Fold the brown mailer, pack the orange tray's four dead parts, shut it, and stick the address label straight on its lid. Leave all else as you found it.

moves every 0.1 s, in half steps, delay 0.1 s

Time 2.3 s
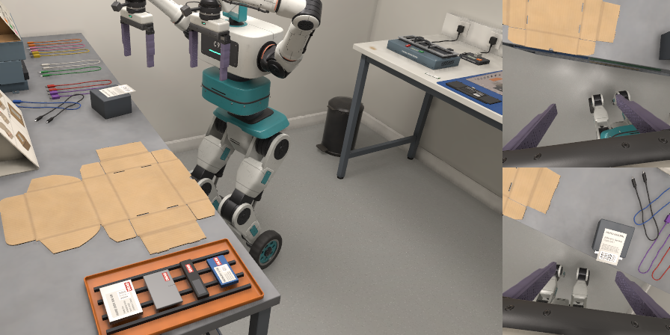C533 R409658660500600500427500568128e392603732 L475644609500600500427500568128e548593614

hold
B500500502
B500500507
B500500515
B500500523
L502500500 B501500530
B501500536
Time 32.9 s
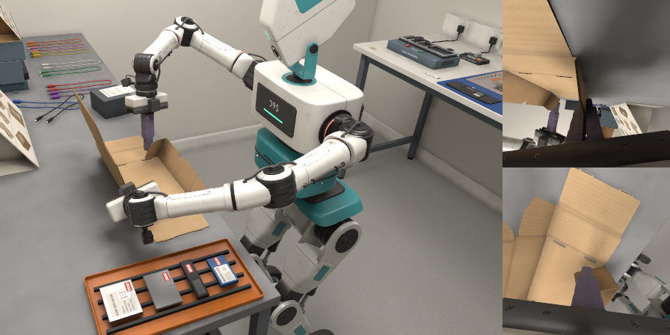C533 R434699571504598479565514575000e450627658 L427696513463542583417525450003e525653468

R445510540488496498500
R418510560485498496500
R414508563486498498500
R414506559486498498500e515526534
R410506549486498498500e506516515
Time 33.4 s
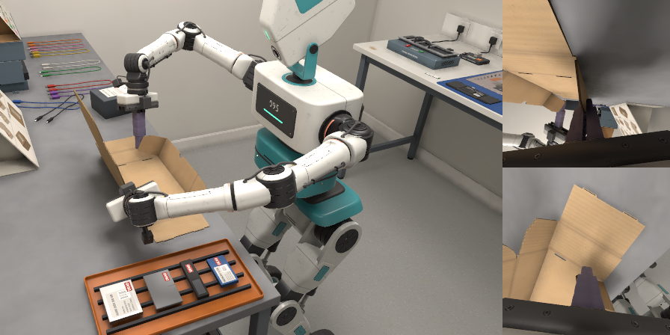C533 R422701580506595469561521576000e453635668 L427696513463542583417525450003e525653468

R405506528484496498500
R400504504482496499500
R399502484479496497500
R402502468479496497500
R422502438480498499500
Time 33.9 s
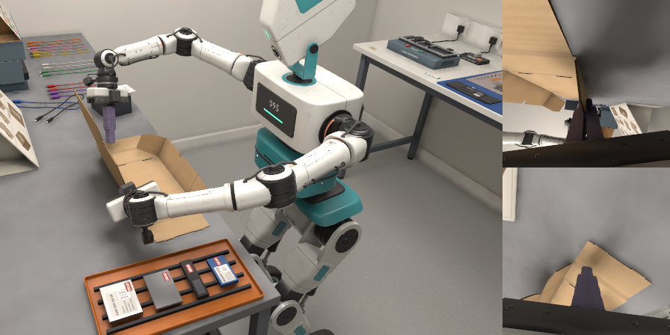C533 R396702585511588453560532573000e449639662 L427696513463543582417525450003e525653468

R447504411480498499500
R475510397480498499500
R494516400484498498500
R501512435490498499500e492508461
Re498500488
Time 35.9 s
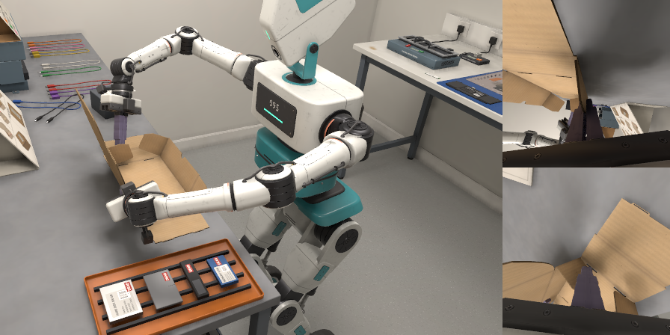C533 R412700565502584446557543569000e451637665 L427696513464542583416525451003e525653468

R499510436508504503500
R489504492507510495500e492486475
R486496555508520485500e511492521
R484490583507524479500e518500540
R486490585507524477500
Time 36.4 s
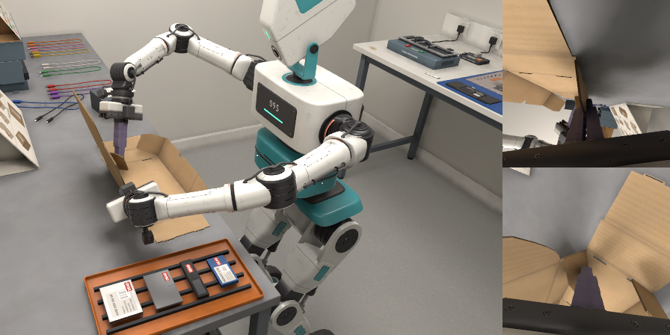C533 R412700559501588453565535567000e447633657 L427696513463542583417525450003e525653468

R488490585509524478500
R492488586509524478540
R501490589509524478540
R511492591509524480540
R523494592509522480540
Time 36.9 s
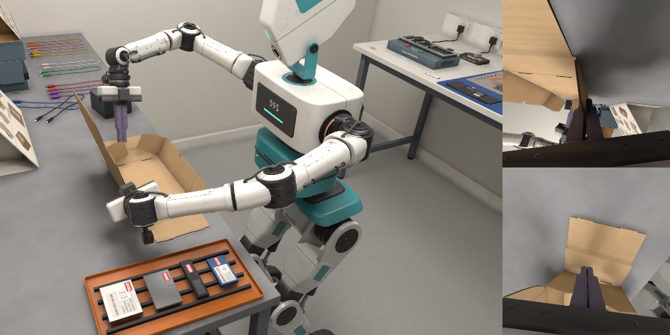C533 R410697583509590458584515552012e453635668 L427696513463542583417525450003e525653468

R529494591507520481540
R529498591509522480540
R525500589509522478528
R518506582509522478500 L500502498503500504500
R510514569509522480500 L501500496507500507500
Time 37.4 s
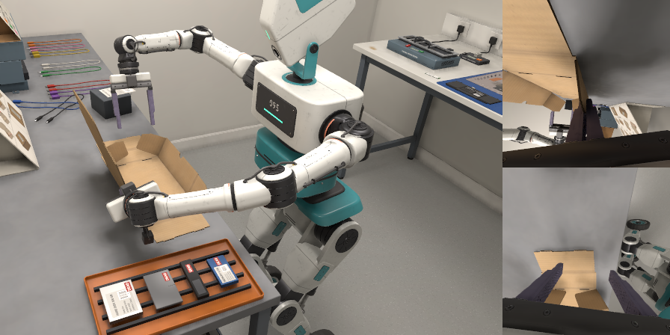C533 R417696608517591462594496533100e462642681 L427696513463542583417525450003e525653468

R505534536506514487500 L501500494509500507500
R508550501 L501500494509498507500
R519536467 L501502494507498505500
R531510447500500502500
R529488449497500510500
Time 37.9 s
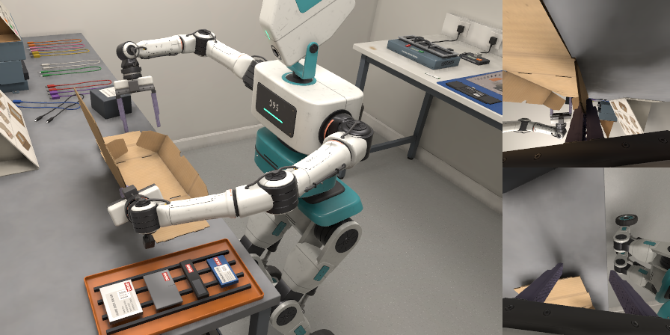C533 R420704614522590464596485522100e465645684 L427695512461536585416524451003e526656467

R525476460495500519500 L501502504
R523470460496500525500 L497504508498500500500
R526470454500500526500 L495504509493500497500
R527468452504500530500 L495506509491498493500
R527468450505502532500 L495508507487498494500
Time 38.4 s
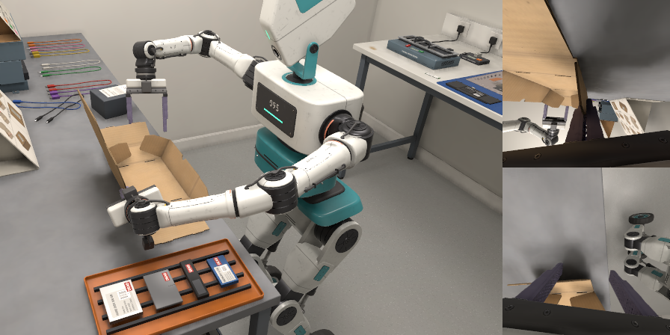C533 R427699603505593463598503521101e468647687 L427695512462537585416524452003e526656467

R531472447506504529500 L499506506486498502500
R530476443506506529500 L501504506485498510500
R532484439506506529500e471452468 L505504503488496512500
R521490438506506527500e463442451 L505504503488496512500
R479494440511508521500 L502504502491498507500
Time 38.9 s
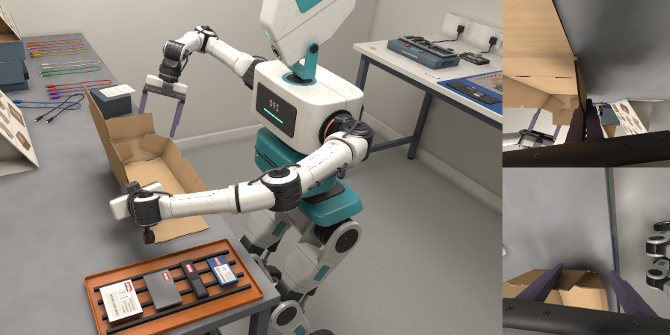C533 R435692588476592469594530517101e464640682 L428696514460542581415516450003e529653465

R443498442514506514500
R456498448513492508500
R492498457511478506500
R511500462509472507500
R513500466509472507500
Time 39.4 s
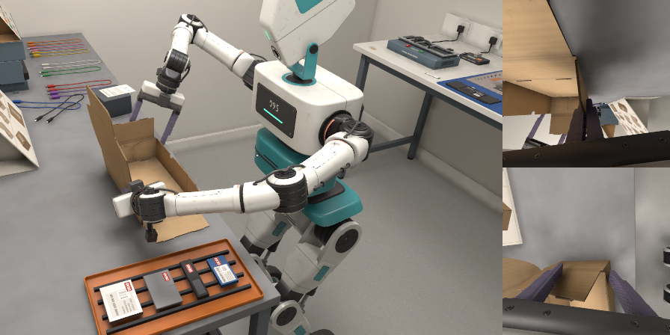C533 R429691574464591479588540524100e453626663 L428696513457543579415511448003e531652463

R513500466510470503500
R512502470512472500500
R507502479506482499500e497484478
Re501492494
R500502498
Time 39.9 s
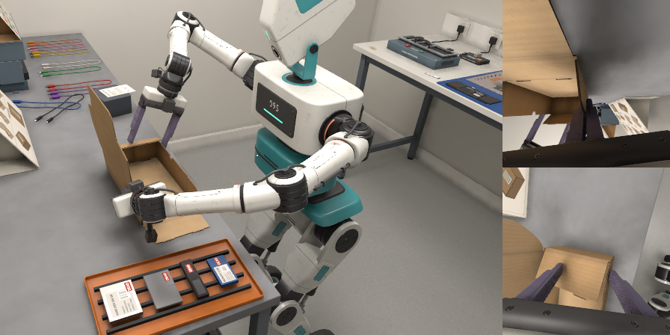C533 R432690567466592480579539547101e450622655 L428696513457544579415511448003e531652463

hold
R500506500501500496500
R501518494506500487500
R501532490513500478500
R499542492516500471500 L501502506498502502500
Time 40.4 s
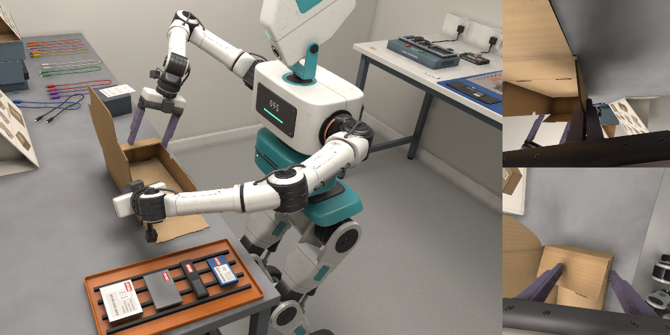C533 R432692566470594482580535548100e450622653 L428696513457544579415511448003e531652463

R497544496518500469500 L503502508497502507500
R496542501518500469500 L505502507495500507500
R499538504516498471500 L505502507497502507500
R507528519511484480500 L503502506497502505500
R515512534507472491500
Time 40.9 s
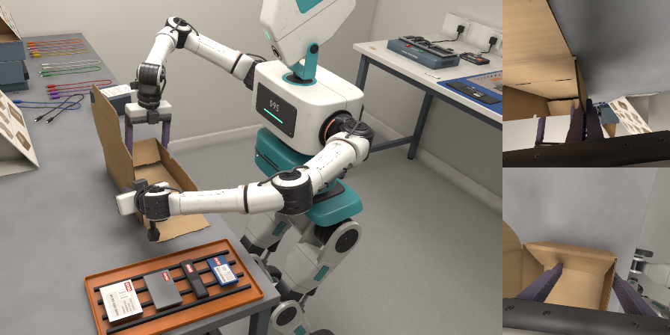C533 R433700564496600497585505553101e445625640 L429696514455544578415505448003e533651461

R520502540504466497500
R517500534502464500500
R508502525500462500500e506502525
R497502519500464500500
R490502514502464500500
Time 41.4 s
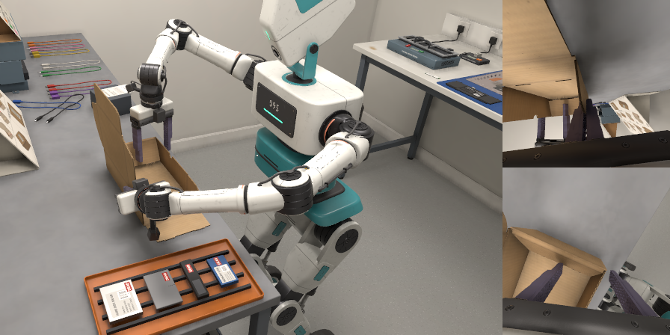C533 R436702572500600499564501577100e446627647 L429696514455544578415504448003e533651461

R485502510502464500500
R485502506502464500500
R485502506502464500500
R484502504502464500500
R484500502500464500500
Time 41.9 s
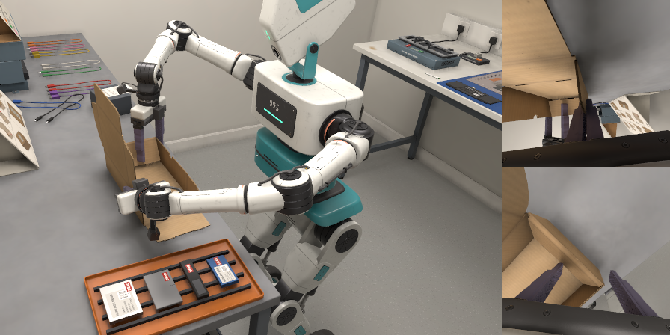C533 R433702574500600500533500594100e446629648 L429696514455544578415504448003e533651461

R484502500500462500500
R482502499500464500500
R483502496500464500500e499498490
R483500496502464502500
R485500494502462502500
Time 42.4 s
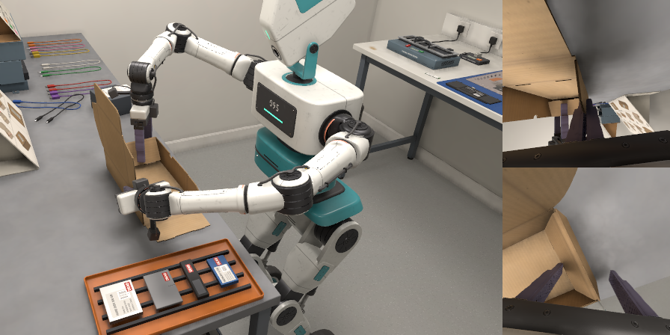C533 R429702574501600499498501600100e445630648 L429696514455544578415504448003e533651461

R485502492500462500500
R485502492500464500500
R484502490500464500500
R486502486500464500500
R488504486500466502500
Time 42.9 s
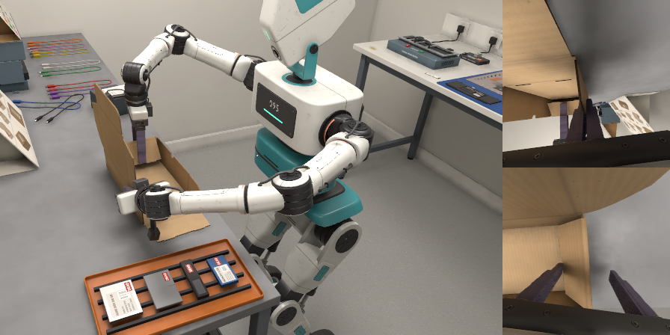C533 R425702572501600500463500593100e444631645 L429696514455544578415504448003e533651461

R493502491500478502500
hold
hold
R500502500500500500460
R500502500500500500460
R500502500502502500460
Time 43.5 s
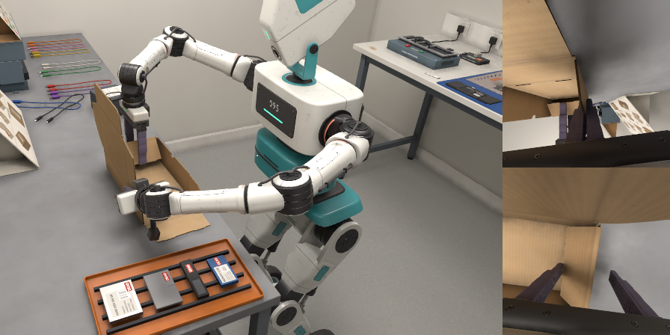C533 R423702570500600500448500585100e443632643 L429696514455544578415504448003e533651461

hold
R500500500500500500500
R500500502500500500460
R498500502500500500460
R498500502500500500460
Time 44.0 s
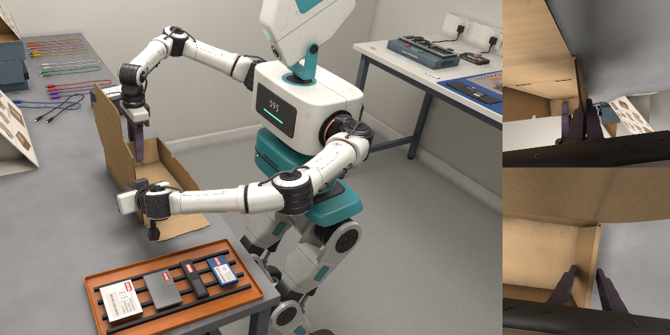C533 R423703570500600500448500586034e443632643 L429696514455544578415504448003e533651461

R498500502500500502476
hold
hold
hold
hold
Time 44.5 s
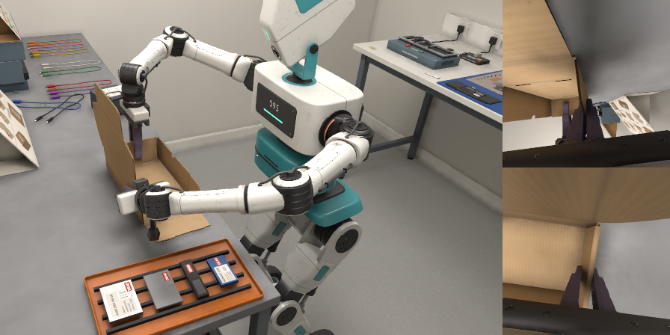C533 R423702570500600499448501585019e443632643 L429696514455544578415504448003e533652461

hold
hold
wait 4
R498502500504502501538
hold
hold
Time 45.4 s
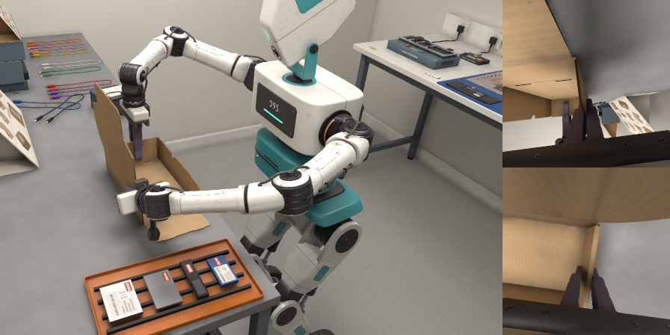C533 R423702570500600499448501585019e443632643 L429696514455544578415504448003e533652461

hold
R500500500
R500500500500500500500
R500506500
R500518500
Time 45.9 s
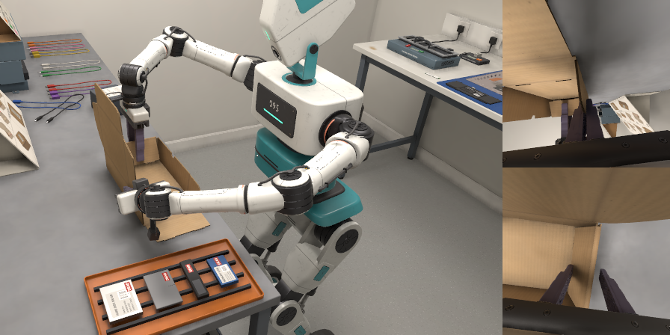C533 R423703570500600500448500586057e443632643 L429696514455544578415504448003e533651461

R500522500
R498514500
hold
hold
R500500500500500500460
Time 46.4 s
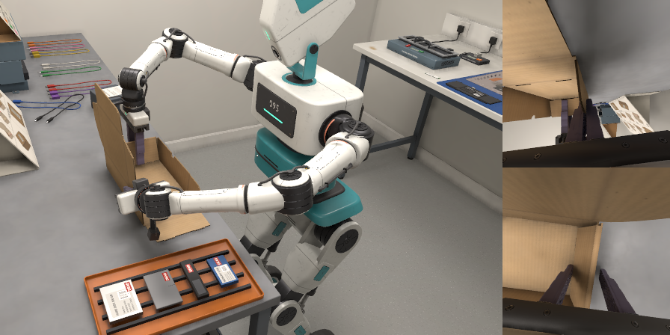C533 R423706570500600500448500586057e443633643 L429696514455544577415504448003e533651461

R500500500500500500460
R500500500500500500460
hold
R500500500500500500460
R498500500500500500474
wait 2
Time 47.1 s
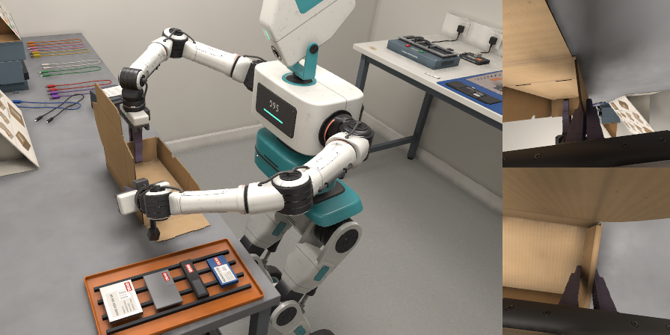C533 R423706570500600499448501585021e443634643 L429696514455544578415504448003e533651461

hold
hold
hold
hold
hold
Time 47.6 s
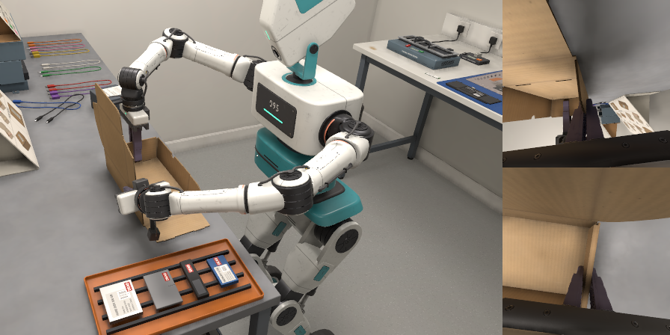C533 R423706571500600499448501585010e443634643 L429696514455544577415504448003e533651461

hold
L499502504500502502523
hold
hold
L498500502500500500500
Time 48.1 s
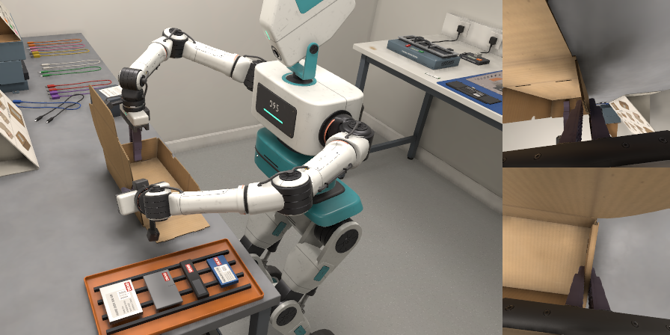C533 R423706570500600500448500585009e443634643 L429696514455544578414504448024e533652461

R500500502 L502496498
R494500513e503494510 L512480482
R484500529 L521462461
R479502535 L525452452
R479502535 L526456454498500502500
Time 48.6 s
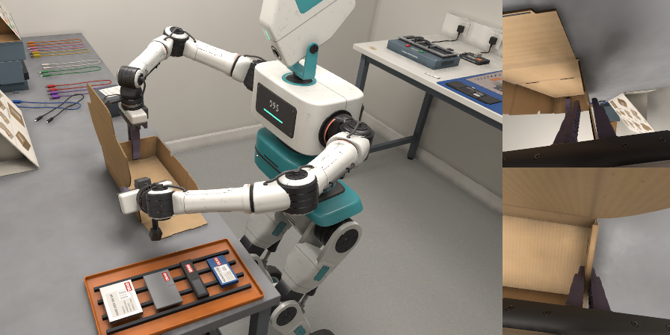C533 R421706574500600500448500585009e444633645 L432691509455544577415504448026e536649459

R485502524 L514472460491506509500
L503494467482512519500
L495510477477516524500
L491516481475516524500e491496507
L488516486475514524500
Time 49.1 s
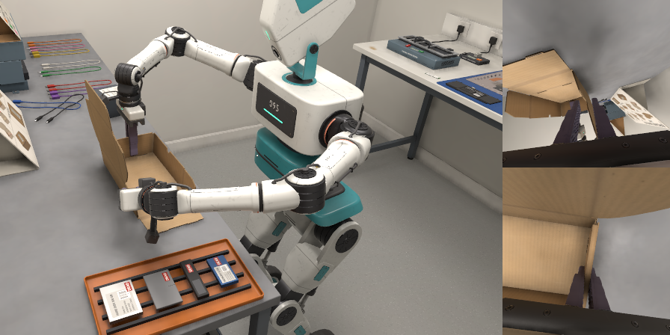C533 R418706578500600500448500585009e444634649 L434687499455548575411484457026e539647457

L486516486475514526500
L486516488475514526500
L488518488475514524474
L488516486475514524500
L486516486477514525500
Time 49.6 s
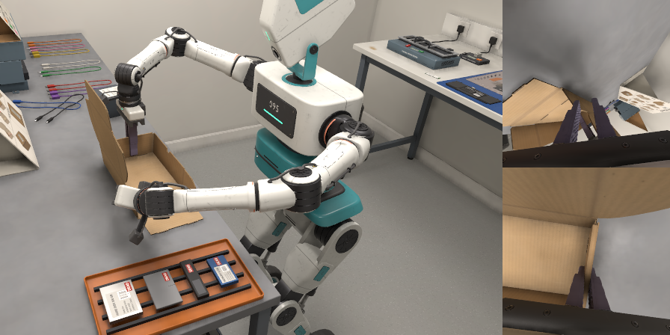C533 R418706578500600500448500585009e444634649 L431692496453555569414456476026e537647458

L486518488477514525500
L485522494477514524500
L483534525482510517500
L485546553487506510500
L511534551486508512500e513494492
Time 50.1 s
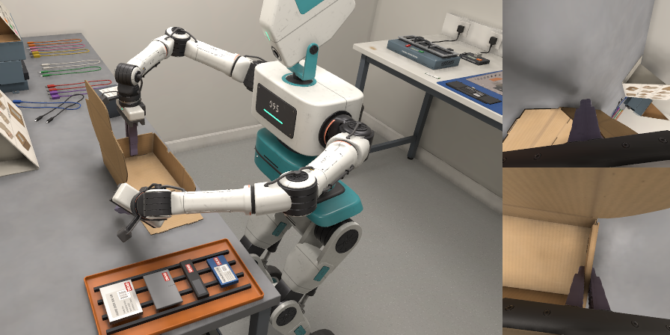C533 R418706578500600500448500586009e444634649 L427699498450558564423437497000e536650459

L540508529478510517500e541472474
Re500498498 L552496521474510518500e550468471
L544498524476512516500e540474480
L525496519485508510500
L511500508494504503500
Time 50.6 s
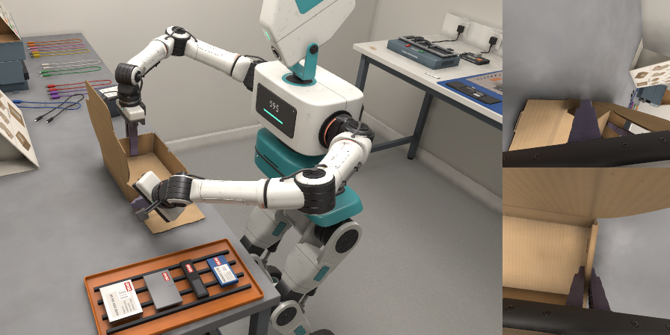C533 R418706578500600500447500585009e444634649 L436701506446562557434427517000e544645454

hold
hold
L510500513489506508500
L518498528478512515500
L517498534474514518500
